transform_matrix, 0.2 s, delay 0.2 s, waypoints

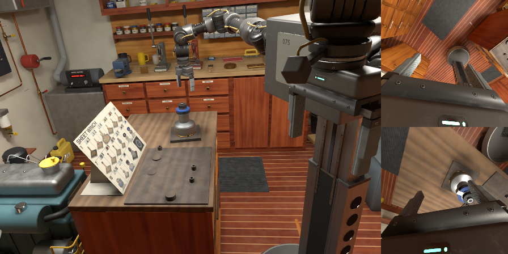R 228 -773 251, 0 0 -100, -27 96 0, 109. L 466 427 543, 0 0 -100, 0 -100 0, 110. Base. Camera 772 694 771, -31 -84 -44, -92 39 -9
right matrix: -0.963 -0.268 -0.003 0.228 -0.268 0.963 0.000 -0.773 0.003 0.001 -1.000 0.251; gripper: 0.109
left matrix: 1.000 0.000 0.001 0.466 0.000 -1.000 0.001 0.427 0.001 -0.001 -1.000 0.543; gripper: 0.110
base: 0.000 0.000 0.000

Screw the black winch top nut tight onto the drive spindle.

right matrix: -0.963 -0.271 -0.002 0.228 -0.271 0.963 -0.003 -0.775 0.003 -0.002 -1.000 0.252; gripper: 0.110
left matrix: 1.000 0.000 0.000 0.467 0.000 -1.000 0.000 0.428 0.000 0.000 -1.000 0.543
base: 0.000 0.000 -0.001
